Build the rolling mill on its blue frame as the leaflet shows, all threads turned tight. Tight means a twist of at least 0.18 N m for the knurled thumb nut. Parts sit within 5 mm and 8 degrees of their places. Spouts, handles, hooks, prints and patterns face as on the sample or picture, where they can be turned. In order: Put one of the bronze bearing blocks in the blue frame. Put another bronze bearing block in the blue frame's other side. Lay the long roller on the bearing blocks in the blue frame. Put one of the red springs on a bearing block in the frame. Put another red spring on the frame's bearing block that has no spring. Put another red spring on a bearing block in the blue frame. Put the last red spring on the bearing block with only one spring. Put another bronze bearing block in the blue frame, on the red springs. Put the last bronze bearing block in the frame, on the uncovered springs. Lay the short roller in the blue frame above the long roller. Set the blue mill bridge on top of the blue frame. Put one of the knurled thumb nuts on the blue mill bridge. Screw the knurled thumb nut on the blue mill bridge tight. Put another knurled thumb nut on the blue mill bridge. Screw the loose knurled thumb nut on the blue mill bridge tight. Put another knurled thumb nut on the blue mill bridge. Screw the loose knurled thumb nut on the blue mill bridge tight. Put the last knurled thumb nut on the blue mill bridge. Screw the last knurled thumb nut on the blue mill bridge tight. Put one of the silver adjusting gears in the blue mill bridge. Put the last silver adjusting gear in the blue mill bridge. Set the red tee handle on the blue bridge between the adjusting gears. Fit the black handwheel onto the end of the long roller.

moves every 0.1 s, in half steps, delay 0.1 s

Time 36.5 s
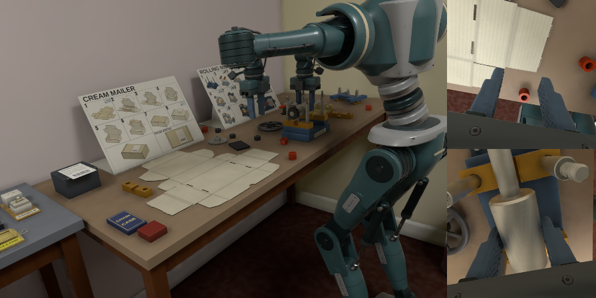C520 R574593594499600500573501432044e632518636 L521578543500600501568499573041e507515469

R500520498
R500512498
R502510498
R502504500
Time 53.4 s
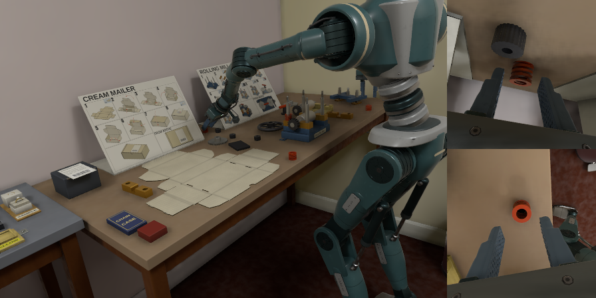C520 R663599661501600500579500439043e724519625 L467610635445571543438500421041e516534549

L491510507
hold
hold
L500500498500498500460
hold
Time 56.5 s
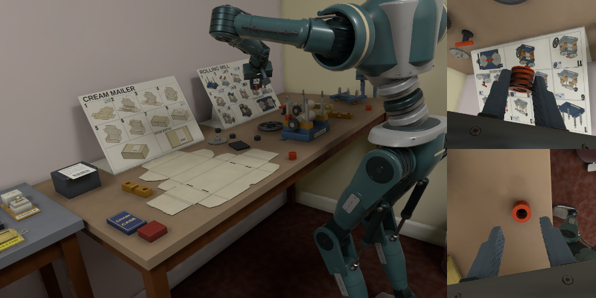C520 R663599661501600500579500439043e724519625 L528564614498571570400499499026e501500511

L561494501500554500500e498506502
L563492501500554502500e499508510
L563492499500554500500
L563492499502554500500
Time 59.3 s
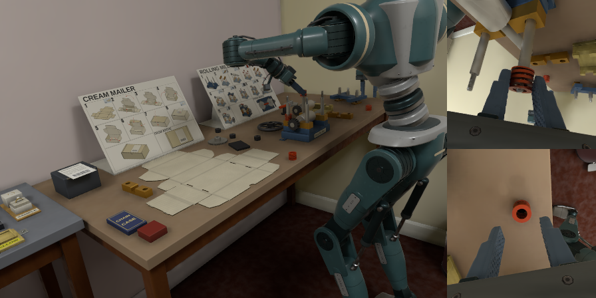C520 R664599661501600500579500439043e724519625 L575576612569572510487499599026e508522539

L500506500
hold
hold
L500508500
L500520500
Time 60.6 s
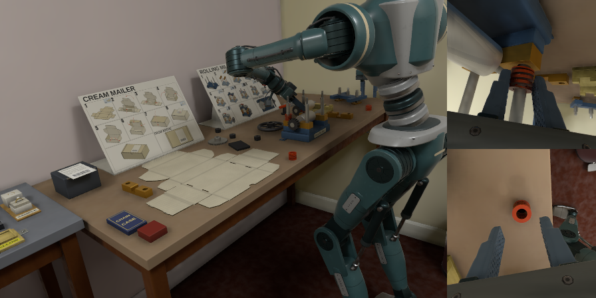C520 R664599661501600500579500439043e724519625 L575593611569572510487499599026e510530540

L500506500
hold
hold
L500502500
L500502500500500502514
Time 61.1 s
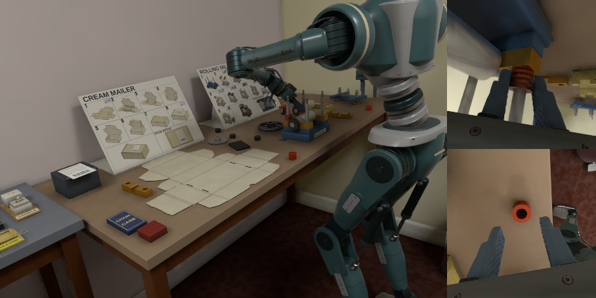C520 R664599661500600500579500439043e724519625 L575594612569572510487499599026e510531540

hold
hold
hold
L500498500
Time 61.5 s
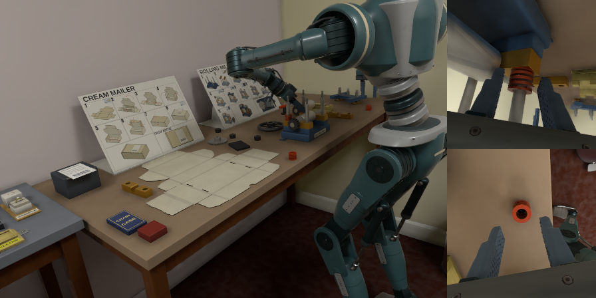C520 R664599661501600500579500439043e724519625 L575594612568572510487499599040e510531540

hold
hold
hold
R502512500
R502528500500500502500
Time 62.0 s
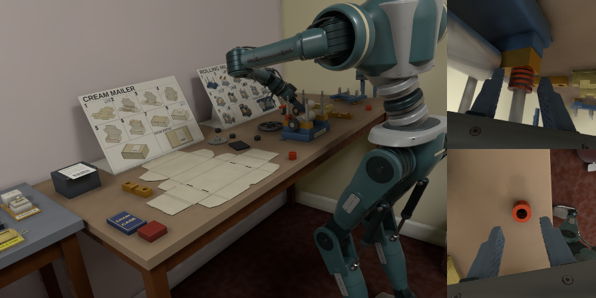C520 R663599661500600500579500439043e724519625 L575594612568572510487499599040e510531540

R502544502
R502552502
R500546500
R500534500
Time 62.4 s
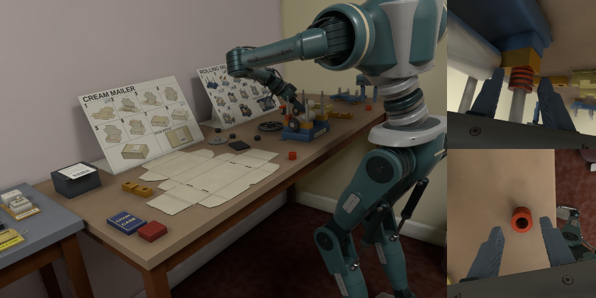C520 R664609661500600500579500439043e722520627 L575594612568572510487499599040e510531540

R500516500
hold
R500500500
R500500500500500500460
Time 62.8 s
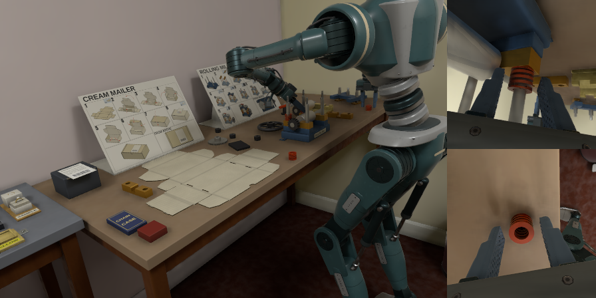C520 R664612661500600500579500439043e721521628 L575594612568572510487499599040e510531540

R500500500500500500460
R500500500500500500460
hold
hold
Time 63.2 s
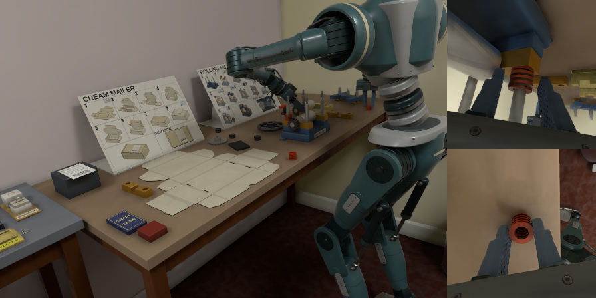C520 R664612661500600500579500439026e721521628 L575594612568572510487499599040e510531540

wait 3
R500488500 L492490499
R500472498 L479478497
R493448493 L458458492
R484430486 L442440488500502500500
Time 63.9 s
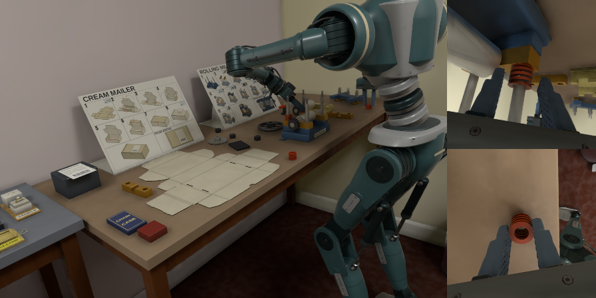C520 R664609661500600500579500439026e722520627 L573592611568572510487499599040e509530539

R463426469 L430428478502508502500
R444436452 L428428464503516504500
R433446441 L432436449503526506500
R428454438e468486529 L441448440503532508503e485466464
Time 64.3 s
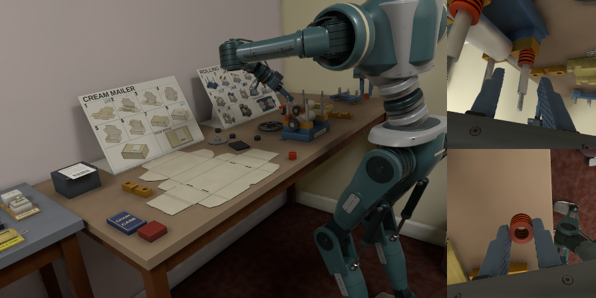C520 R657595654500600501579501439026e723518626 L559578606568573507493497600040e505523531

R428460436e457484535 L454464434503536508500e487470468
R428460434e449486538 L464478433503538508500
R426460434e441486539 L474488435505538507500
R426460434e433480540 L479492436505538509500
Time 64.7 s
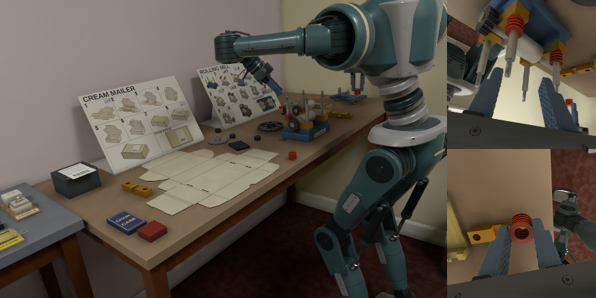C520 R641585641500600501579501439026e714516633 L549569593563577493518495598043e502517524

R426460434e421478538 L483498436503538510500
R426460434 L487500437503538510500
R426460436 L491504439503538510500
R426458436 L491506441505538509500
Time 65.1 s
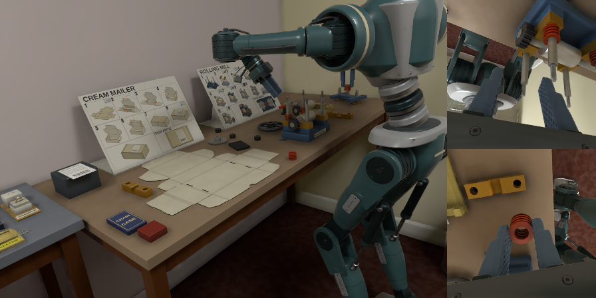C520 R623576625500600501579501439026e693510643 L545569578552582478548493588043e500516516

R426458434 L493512438505538509500
R426458434 L495514438503538508500e496492472
R426460434 L497520436503538508500
R428462436 L496526434503538510500
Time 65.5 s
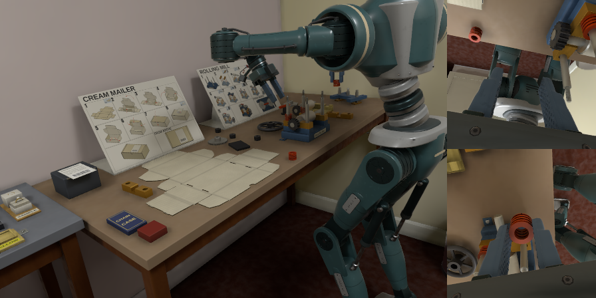C520 R609568613500600500579500439026e676505646 L544571566541586469568494573043e500515512

R432464439 L498540430505538509500
R442466448e420470481 L501550427505536507500
R458476464 L505566424503532508500
R472486478 L510578428503526508500
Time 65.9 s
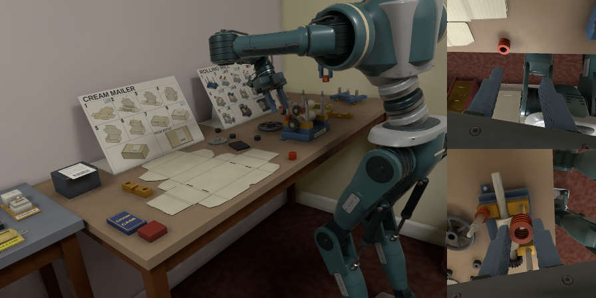C520 R595560600500600500579500439026e656499643 L543579551525589463586497551043e499517504

R486494490 L511584438503518504500
L513580450500510502500e501524482
L509560466
L508536483500502500500
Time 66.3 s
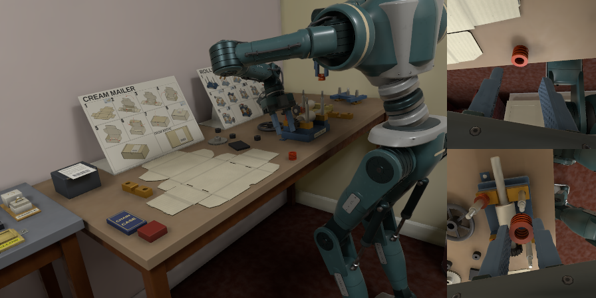C520 R591558597499600500579501439026e651498642 L546598537516590461593500538043e500524498

L503516493
hold
L500500500
hold
R500502500
R502512500
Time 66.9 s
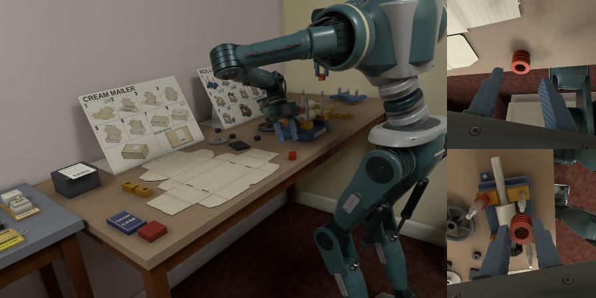C520 R591558597499600500579501439026e652498642 L546601535516591461593500537043e500524498

R502528500
R502544500502500500500
R502556500
R502558500
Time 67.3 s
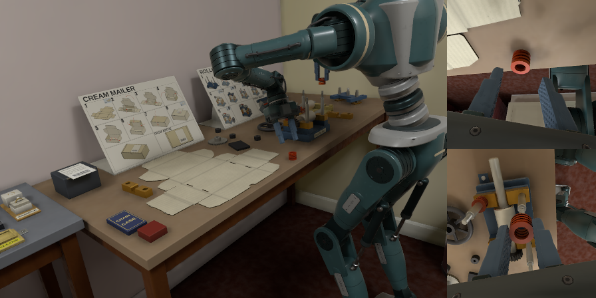C520 R592565597499600501579501439026e650502643 L546601535516591461593500537043e500524498

R500552500
R500538500
R500526500
R500516500
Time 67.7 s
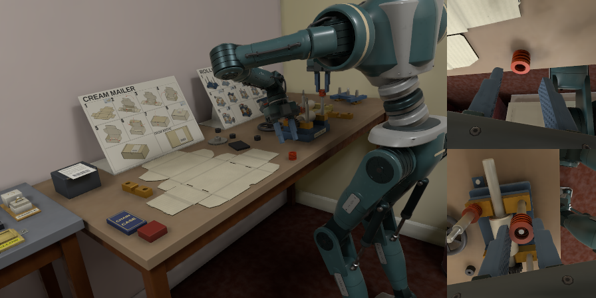C520 R592575597499600501579501439026e649507643 L546601535516591461593500537043e500524498

R500510500
R500506500
hold
hold
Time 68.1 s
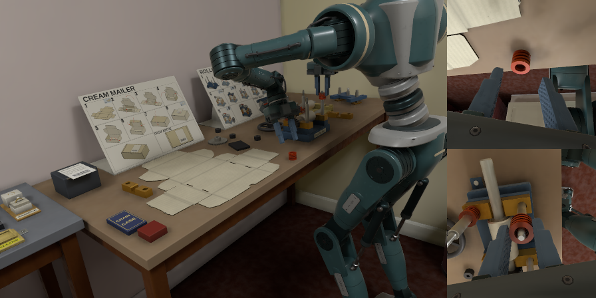C520 R592577597499600501579501439026e649508643 L546601535516591461593500538043e500524498

R500498500
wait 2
R500508500
R500520500
R500538500
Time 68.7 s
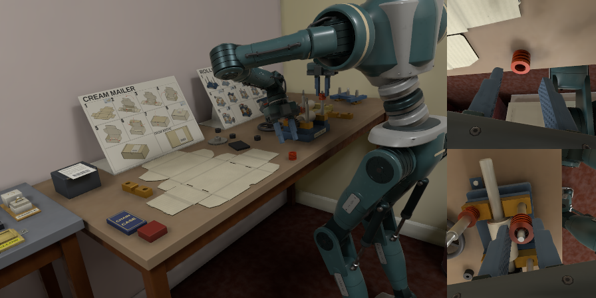C520 R592578597499600501579501439026e649508643 L546601535516591461593500537043e500524498

R500550500
R500554500
R500548500
R500536500e494512499
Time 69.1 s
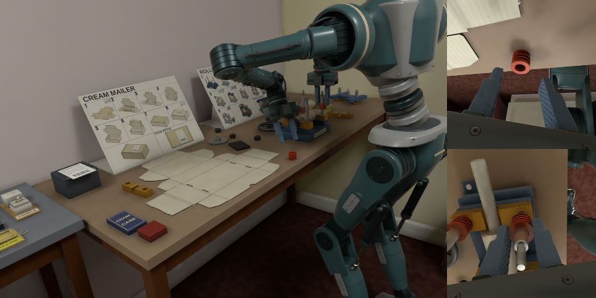C520 R592588597499600501579501439026e648514643 L546601535516591461593500537043e500524498

R500524500
R500514500
R502510500
R500504500
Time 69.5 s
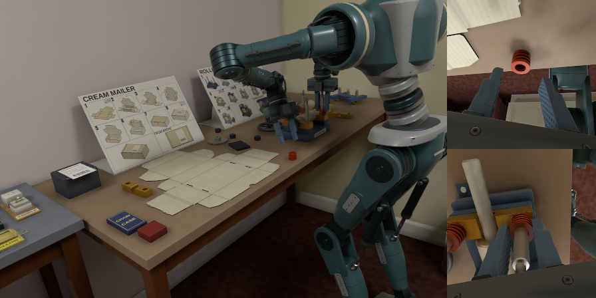C520 R592593597499600501579501439026e647516643 L546601535516591461593500538043e500524498

R500504500
hold
hold
R500502500
R500500500500500500515
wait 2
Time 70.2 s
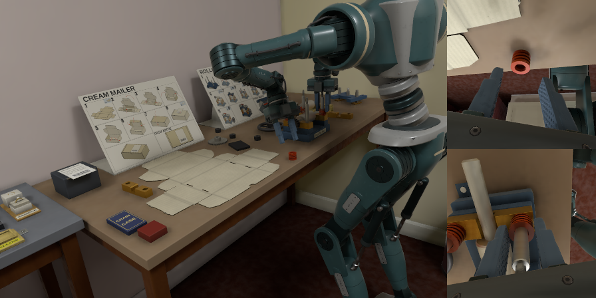C520 R592593597499600501579501439039e647516643 L546601535516591461593500537043e500524498

hold
hold
hold
L499512496
L501526492
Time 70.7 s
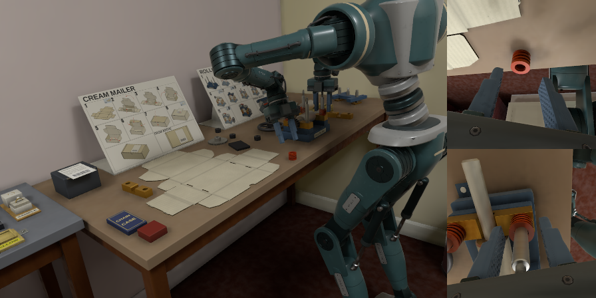C520 R592593597499600501579501439041e647516643 L546602535516591461593500537043e500524498

L506540485500500502500
L509548480
L507542481
L504530487
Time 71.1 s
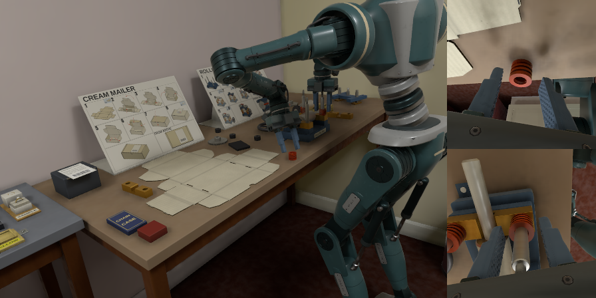C520 R592593597499600501579501439041e647516643 L547611532515591461593501537043e500528498

L503516493
hold
hold
L500498500500500500460
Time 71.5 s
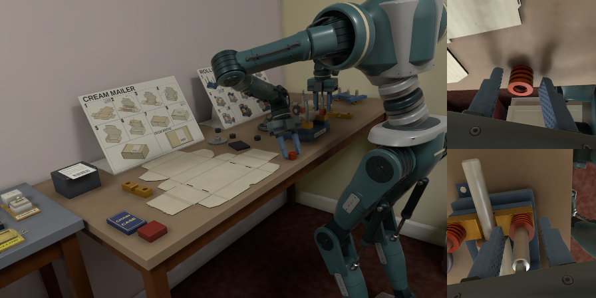C520 R592593597499600501579501439041e647516643 L548613531515591461593501537043e500529498

L500498500500500500460
L500500500500500500462
hold
hold
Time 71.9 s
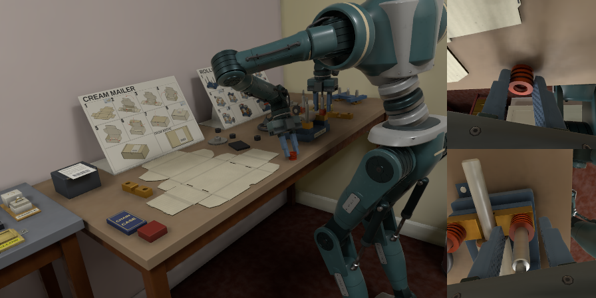C520 R592593597499600501579501439041e647516643 L548612531515591461593501537026e500529498

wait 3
R500488500 L498488500
R500474500 L497470505
R502450502500498500500 L494444517
R505434505500494500505 L490422532
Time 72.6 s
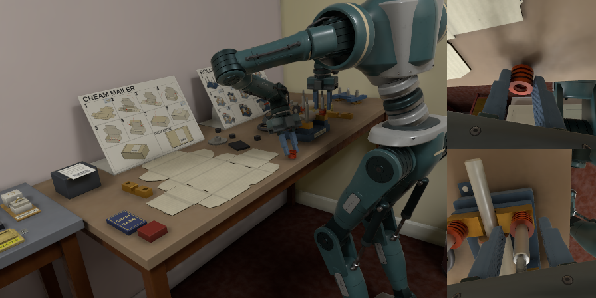C520 R592591597499600501579501439041e647515643 L547610531515591461593501537026e500528497

R515442522500478500500 L490408544
R528464538500464500500 L493402550e496462527
R536492549500454500500 L500400557500500500500e496456539
R536510553500448498500 L509402563
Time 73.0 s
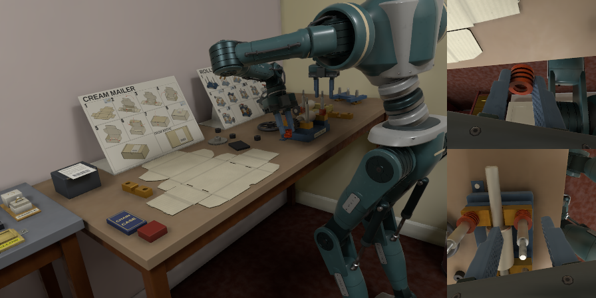C520 R596579603499600501589502455046e658509645 L546588541515591461593500537026e499519502

R536522553500448498500 L518408568
R536524555500448500500 L527416571
R538526553498448500500 L535424574
R538524553500448500500 L544430577e521458588
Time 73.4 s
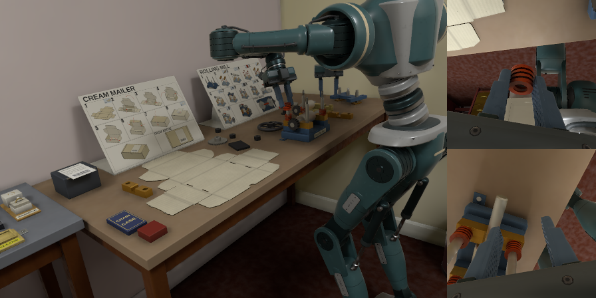C520 R603583613499600501599501487046e668511646 L549571553515591461593500538026e500513512

R538524555500446500500 L549440574500500502500e525462585
R538524555500446500500 L550454567e530474582
R538524555500448500500 L541470549e523486557
R536524553500448500500 L527484530e515486532
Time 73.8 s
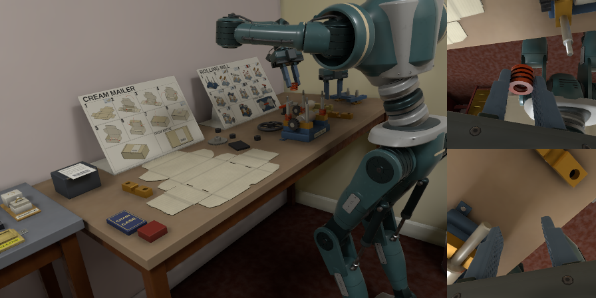C520 R612589626499600500596501530046e683514646 L560557570514591461593501537026e506505534

R536524553502446498500 L512494512e508492515
R536526551502448500500 L503498504e500500502
R533534548500454500500
R528542542500460500500
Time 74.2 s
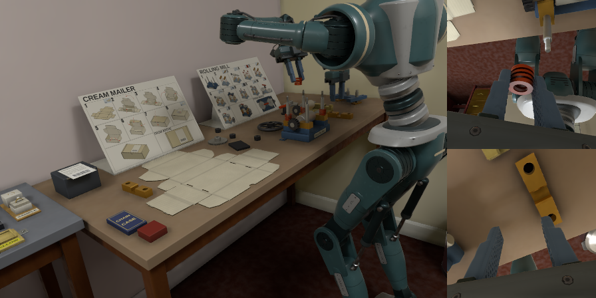C520 R620594637500600500578500563046e691516644 L563556573515591461593501538026e507504536

R518540526500474500500
R508532511500488500500
R500516502
hold
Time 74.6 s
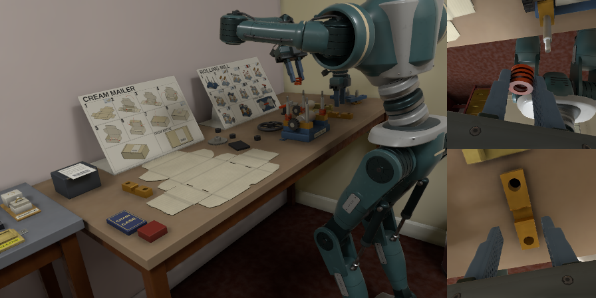C520 R623601642500600500567500574046e692518643 L563556573515591461593501538026e507504536

R500500500
R500500500
L502502500
L510506503
L521510507
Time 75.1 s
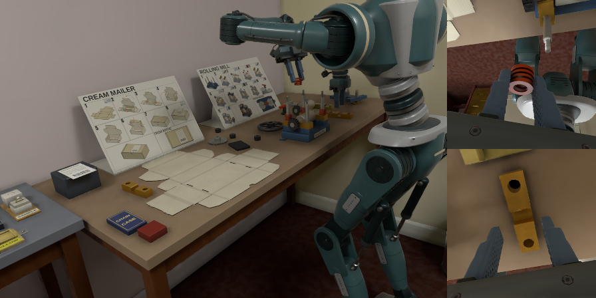C520 R623602642500600500567500574046e692518644 L563556573515591461593501538026e508505536

L536520511500500498500
L542534512
L529554508
L513570504
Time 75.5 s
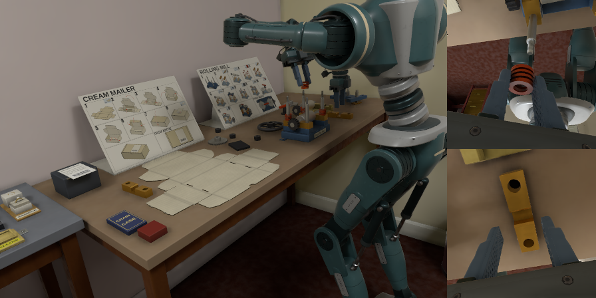C520 R623602642500600500567500574046e692518644 L571564575515591461593501537026e510508542

L504566501e501532508
L502552500e501520504
L500534500
L500522500
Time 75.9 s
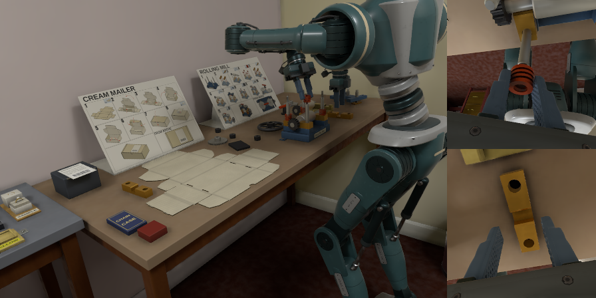C520 R623602642500600500567500574046e692518644 L571575575515591461593500538026e511514544

L500512500
L500510500
hold
L500502500
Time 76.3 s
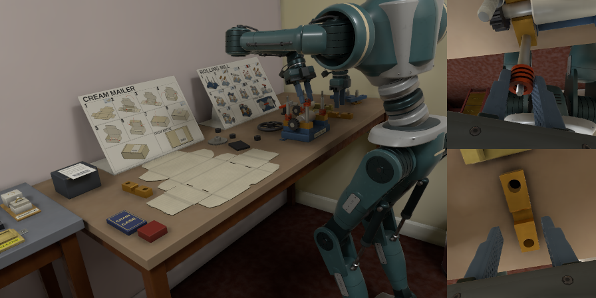C520 R623602642500600500567500574046e692518644 L571578575515591461593500538026e511515544

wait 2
L500508500
L500520500
L500538500
L500550500
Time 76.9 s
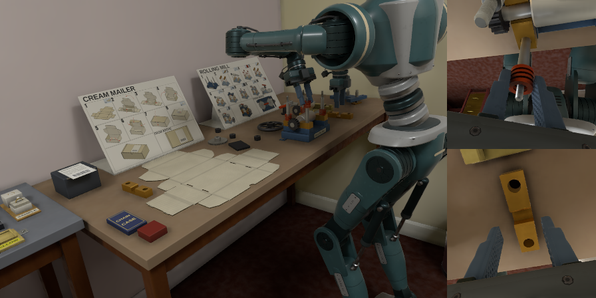C520 R623602642500600500567500574046e692518644 L571581575515591461593500538026e511517544

L500552498
L500548500
L500536500
L500524500
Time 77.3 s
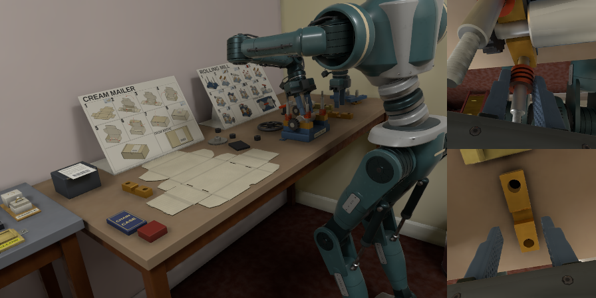C520 R623602642500600500567500574046e692518644 L571590575515591461593500538026e511522545

L500516500
L500510500
hold
L500504500
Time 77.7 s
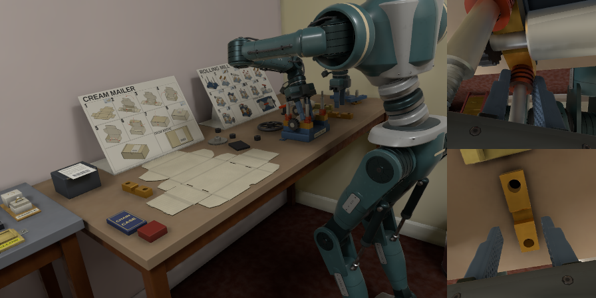C520 R623602642500600500567500574046e692518644 L571594575516591461593500537026e512524545

hold
hold
L500502500
L500502500500500500515
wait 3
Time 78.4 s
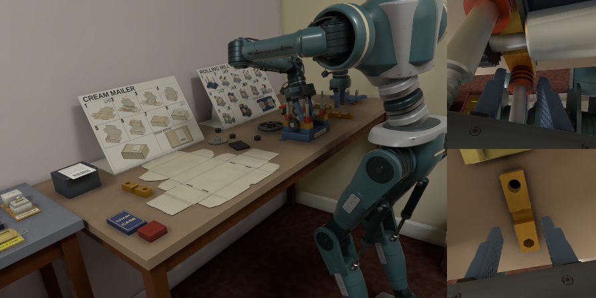C520 R623602642500600500567500574046e692518644 L571594575516591461593500537041e512524545

hold
hold
R500512500
R500526502e490502503
R502544502 Le500492502
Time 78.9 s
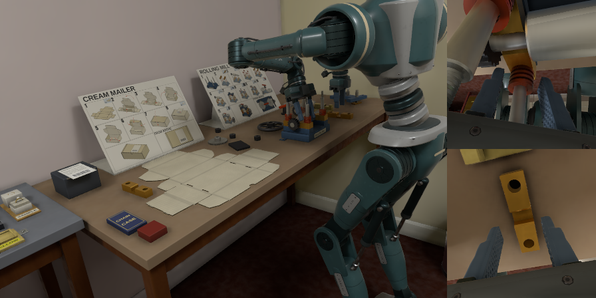C520 R623604642500600500567500574046e691519644 L571594575516591461593500537041e512524545

R500552502
R500546500502500500500
R502532500
R500516498
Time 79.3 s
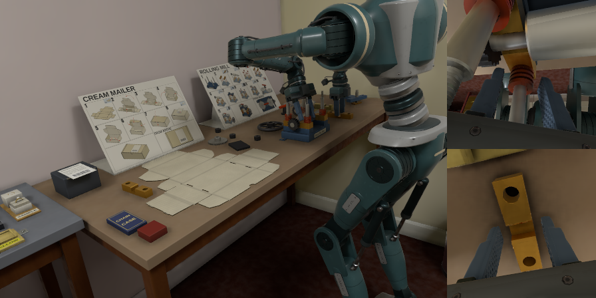C520 R623612642500600500567500574046e689521644 L571594575516591461593500537041e512523545

R500504500
hold
R500500500500500500460
R500500500500500500460
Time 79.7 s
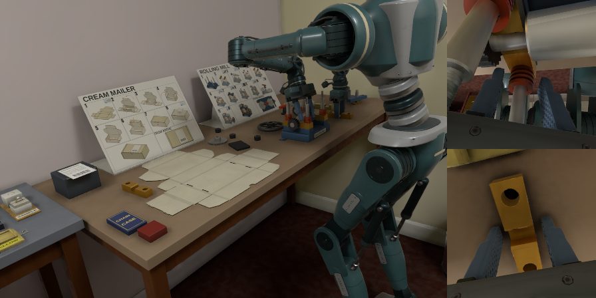C520 R623614642500600501567500574046e688522644 L571594575516591461593500537041e512523545

R500500500500500500460
R500500500500500500466
R500500500
hold
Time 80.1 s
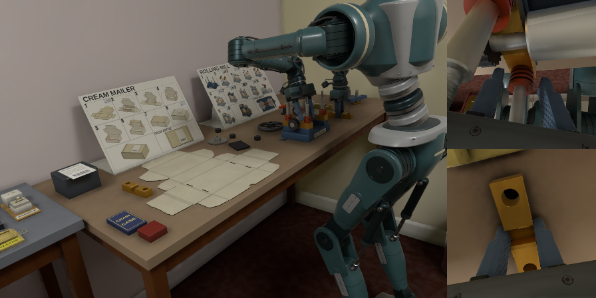C520 R623614642500600501567500574029e688522644 L571594575516591461593500537041e512523545

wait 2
R500486500 L499486504
R500468500 L494472511
R495438497500500500500 L487448520500496500500
R488412488 L477434522500490500506
